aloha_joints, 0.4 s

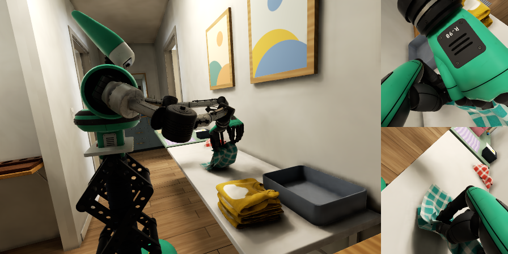R joints 58 44 -63 92 95 -69 -55, 463 -102 138, 0 -1 -100, -4 100 -1, 0, tips 15 36 124, 21 51 126, 9 51 126, -13 47 122, -27 49 109. L joints 75 0 -72 45 92 -65 -50, 555 -117 165, 0 0 -100, -6 100 0, 0, tips 16 -42 125, 22 -53 126, 4 -48 125, -12 -47 122, -27 -49 110. Torso joints 329. Base. Camera 102 -948 408, 27 95 -16, 95 -29 -9
[1.313, -0.006, -1.250, 0.791, 1.610, -1.127, -0.877, 0.00, 0.016, -0.042, 0.125, 0.022, -0.053, 0.126, 0.004, -0.048, 0.125, -0.012, -0.047, 0.122, -0.027, -0.049, 0.110, 1.019, 0.766, -1.103, 1.614, 1.657, -1.209, -0.953, 0.00, 0.015, 0.036, 0.124, 0.021, 0.051, 0.126, 0.009, 0.051, 0.126, -0.013, 0.047, 0.122, -0.027, 0.049, 0.109, 0.329, 0.000, 0.000, 0.000]

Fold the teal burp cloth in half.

[1.331, -0.069, -1.330, 0.691, 1.688, -1.072, -0.920, 0.00, 0.021, -0.081, 0.103, 0.019, -0.028, 0.114, 0.005, -0.037, 0.119, -0.012, -0.048, 0.122, -0.027, -0.049, 0.110, 0.989, 0.790, -1.103, 1.596, 1.666, -1.195, -1.006, 0.00, 0.020, 0.076, 0.103, 0.019, 0.028, 0.115, 0.005, 0.038, 0.119, -0.013, 0.048, 0.122, -0.027, 0.049, 0.109, 0.329, 0.000, 0.000, 0.000]
